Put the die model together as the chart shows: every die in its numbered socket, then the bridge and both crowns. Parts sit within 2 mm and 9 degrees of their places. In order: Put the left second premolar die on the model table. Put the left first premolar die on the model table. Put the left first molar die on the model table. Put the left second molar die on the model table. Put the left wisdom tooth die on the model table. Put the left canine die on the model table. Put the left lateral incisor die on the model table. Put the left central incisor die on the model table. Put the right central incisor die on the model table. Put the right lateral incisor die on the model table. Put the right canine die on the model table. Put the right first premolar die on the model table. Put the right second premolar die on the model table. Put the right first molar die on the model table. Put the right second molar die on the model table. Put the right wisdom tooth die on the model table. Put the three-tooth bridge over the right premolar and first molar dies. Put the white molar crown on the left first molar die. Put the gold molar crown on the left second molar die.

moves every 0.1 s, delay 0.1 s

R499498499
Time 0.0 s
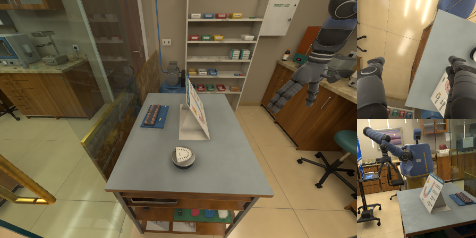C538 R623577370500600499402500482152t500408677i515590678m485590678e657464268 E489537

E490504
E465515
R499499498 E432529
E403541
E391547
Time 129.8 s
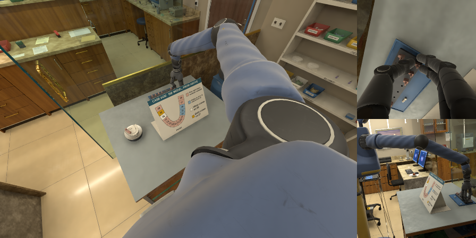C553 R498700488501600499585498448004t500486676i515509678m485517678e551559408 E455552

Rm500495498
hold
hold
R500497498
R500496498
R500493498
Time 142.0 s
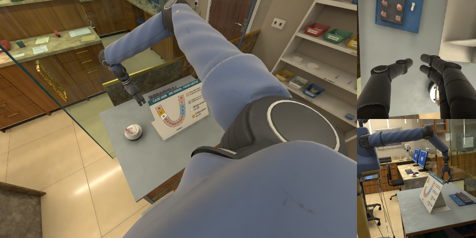C553 R432679429529596501560483422017t500480677i515519678m485519678e499542404 E455552

R520505546504489492500e478507493
R519504543504489493500e481511494
R520506540504490493500e483514495
R517504536504491494500
R516507531503492495500
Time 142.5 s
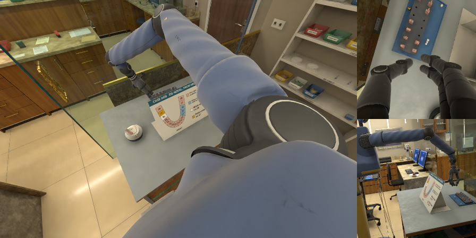C553 R442683454540591512571477434017t500480677i515519678m485519678e490546401 E455552

R514506527503493496500
R513508523503494496500e491523497
R511509519503495497500e491522497
R509510515503497498500e491521497
R506510510502498499500
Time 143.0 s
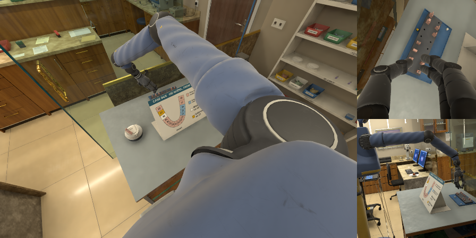C553 R449687469545587519577474442017t500480677i515519678m485519678e486552399 E455552

R504510505
R502505503
R501504500
R500501498
hold
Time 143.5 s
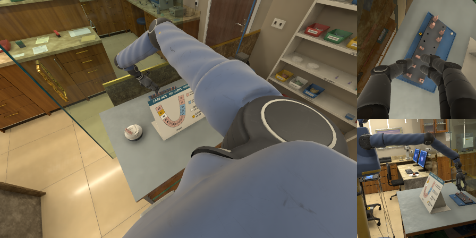C553 R451692473545587521578474443017t500480677i515519678m485519678e485556399 E455552

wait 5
R501498498
hold
hold
hold
R501500498
R500502498
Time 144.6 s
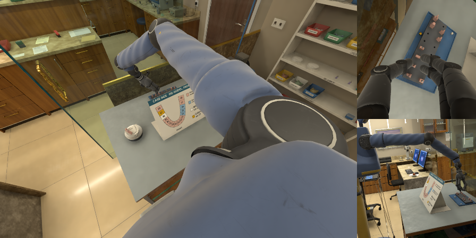C553 R451692473545587521578474443017t500480677i515519678m485519678e485556399 E455552

R500506498500499499500
R500508499
R500509499
R501507499
R501506498501499500500
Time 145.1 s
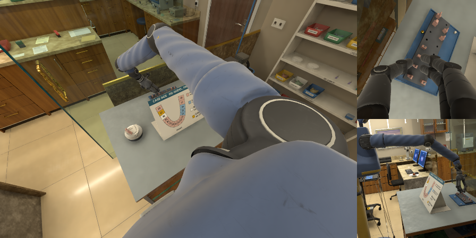C553 R451696473546586522578473443017t500480677i515519678m485519678e483560398 E455552

R501504498
R501502498
hold
hold
R500498498t500504500i500496500m500495500
Rt500505500
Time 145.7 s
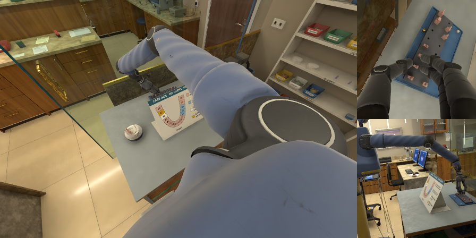C553 R451699473545586523578474444017t500480677i515519678m485519678e483562397 E455552

Rt500505500i500495500m500495500
Rt500505500i500495500m500494500
Rt500501500i500495500m500499500
Ri500495500
Rt500499499i500495500
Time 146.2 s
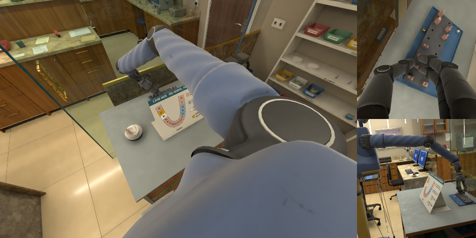C553 R451699473545586523578474444006t500485677i515512678m485515679e483562397 E455552

Rt500503499i500500499m500497499
Rt500506498i500499499m500494498
Rt500507498i500499499
Rm500494498
Rm500493498
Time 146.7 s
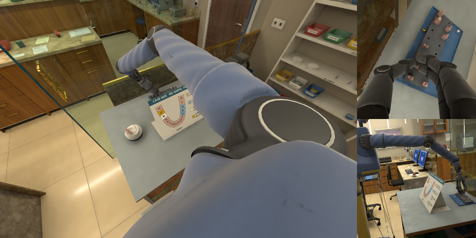C553 R451699473545586523578474444003t500486676i515509677m485515679e483562397 E455552

Rt500504499
hold
hold
R501497498
R501495498
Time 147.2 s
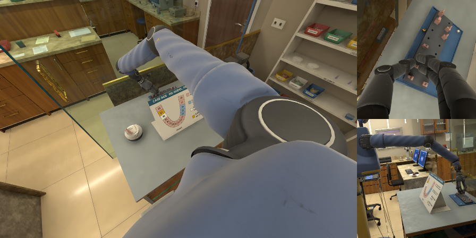C553 R451699473545586523578474444003t500486677i515508677m485515679e483562397 E455552

R501493499
R500490498
R500486498
R500482498
R500479496
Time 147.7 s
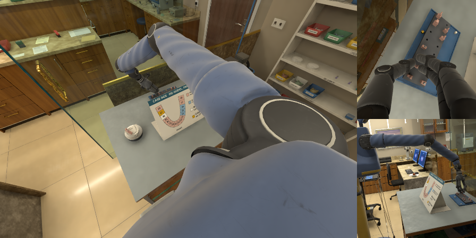C553 R451695473545586523578474444003t500486677i515508677m485515679e484559398 E455552

R498479492500501500500
R497479484500502500500
R495480475499503500500
R492481467499504500500
R490484459500505499500
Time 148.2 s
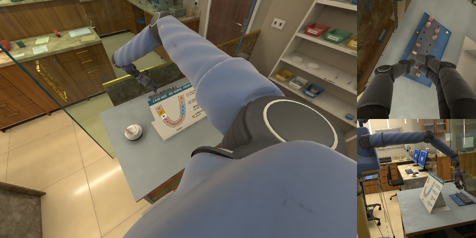C553 R449684466545587521577474442003t500486677i515508677m485515679e489548400 E455552

R488486453500505499500e494490498
R487488447499506500500e491489496
R486489445499507500500e484485493
R486491443499507499500e480486491
R485492443499507499500e477484489
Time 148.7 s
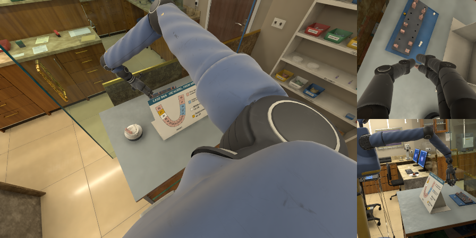C553 R444679443547587518572475435003t500486677i515508677m485515679e487540399 E455552

R487496442499507499500e479492490
R486495443499507499500e482495491
R486496443499507500500e479492489
R487497444499507500500e477494488
R486497444499506499500e479498489
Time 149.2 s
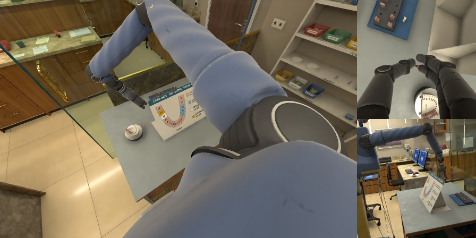C553 R436677415549586513564475427003t500486677i515508677m485515679e478533395 E455552

R486498446499506500500e476493486
R487499449499506500500e476495486
R489499454499506499500e482502490
R490501458499505500500e486509493
R491503463499504500500e488509494
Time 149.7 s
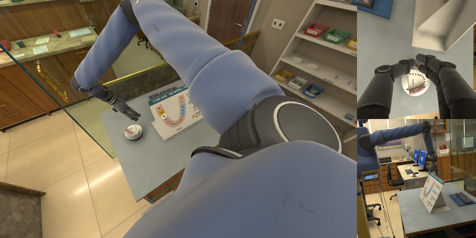C552 R430676389550586508556474421003t500486677i515508677m485515679e468530389 E455552

R493504467499504500500
R493503472499503500500
R494504476499502500500
R496506482
R497507487500501500500
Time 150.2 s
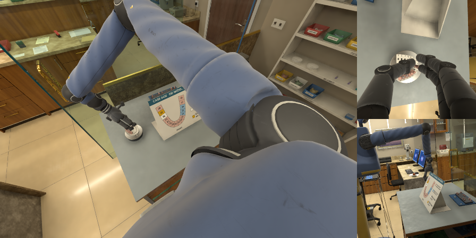C552 R426679373551586504551474418003t500486677i515508677m485515679e463533387 E455552

R499506492
R499503495
R500501498
hold
hold
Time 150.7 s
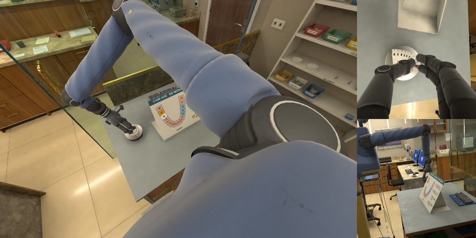C552 R425682369551586504551474418003t500486677i515508677m485515679e461536386 E455552

R500498498
hold
hold
R500500499500500501500
R500502499499500502500
R501504499499500503500
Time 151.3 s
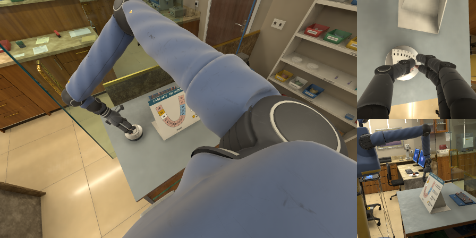C552 R425682370550587503551474418003t500486677i515508677m485515679e462536386 E455552

R501504499499500504500
R501504499499500504500
R501505499498500504500
R501505499
R501504499
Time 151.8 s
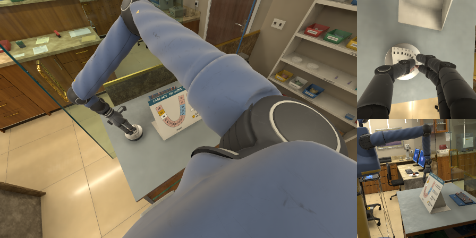C552 R425685370544590501553475419003t500486677i515508677m485515679e467537389 E455552

R500502498
R500501498
hold
hold
hold
hold
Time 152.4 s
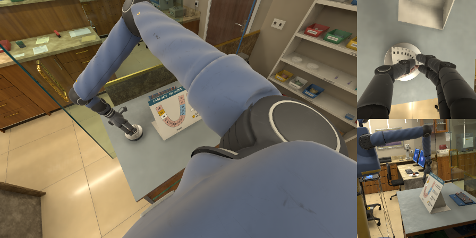C552 R425687370544590501553475419003t500486677i515508677m485515679e467538390 E455552

hold
hold
Rt500503499m500492497
R500499499
hold
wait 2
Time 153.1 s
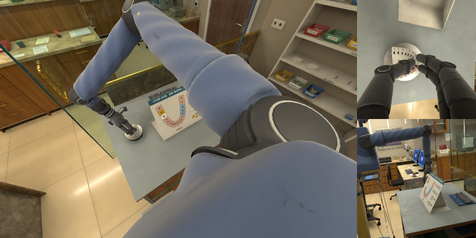C552 R425687370544590501553475419003t500486677i515508677m485515679e467538390 E455552

R500500498
R500500498501499500500
R499501499501498500500
R499501499500498500500
R500502498
R500502498500499500500
